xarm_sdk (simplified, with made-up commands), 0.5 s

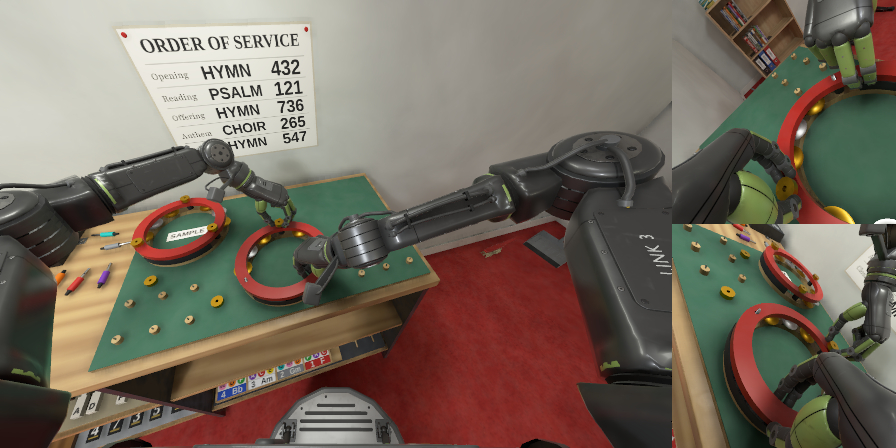R 376 54 57, 4 0 -100, 59 80 2, 21, tips 15 29 124, 23 66 125, 6 64 125, -10 43 56, -22 42 51. L 541 163 70, 0 1 -100, -11 99 1, 18, tips 17 -31 123, 24 -63 125, 6 -66 125, -10 -42 56, -22 -41 51. Base. Head 0 46. Camera 103 2 514, 70 0 -72, 0 -100 0
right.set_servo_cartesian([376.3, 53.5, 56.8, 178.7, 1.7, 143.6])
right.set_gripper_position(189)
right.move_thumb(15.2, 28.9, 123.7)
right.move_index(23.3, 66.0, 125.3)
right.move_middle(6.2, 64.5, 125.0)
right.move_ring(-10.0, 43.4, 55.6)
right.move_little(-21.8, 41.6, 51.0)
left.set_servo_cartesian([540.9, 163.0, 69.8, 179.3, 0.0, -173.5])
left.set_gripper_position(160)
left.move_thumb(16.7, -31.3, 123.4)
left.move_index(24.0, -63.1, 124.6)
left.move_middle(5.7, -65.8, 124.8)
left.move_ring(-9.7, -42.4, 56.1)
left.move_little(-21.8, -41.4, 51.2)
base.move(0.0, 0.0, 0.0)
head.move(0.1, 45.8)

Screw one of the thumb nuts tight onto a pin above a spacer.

right.set_servo_cartesian([376.3, 52.8, 56.5, 178.8, 1.7, 143.7])
right.set_gripper_position(57)
right.move_thumb(15.7, 46.8, 118.4)
right.move_index(22.5, 57.3, 122.9)
right.move_middle(5.5, 56.1, 121.7)
right.move_ring(-10.1, 43.7, 55.4)
right.move_little(-21.3, 41.2, 51.3)
left.set_servo_cartesian([541.7, 160.3, 69.9, 180.3, -0.5, -226.1])
left.set_gripper_position(31)
left.move_thumb(15.4, -43.8, 119.5)
left.move_index(23.2, -60.1, 123.9)
left.move_middle(5.7, -60.6, 122.5)
left.move_ring(-9.8, -42.6, 55.8)
left.move_little(-21.5, -41.5, 51.2)
base.move(-0.1, 0.1, 0.0)
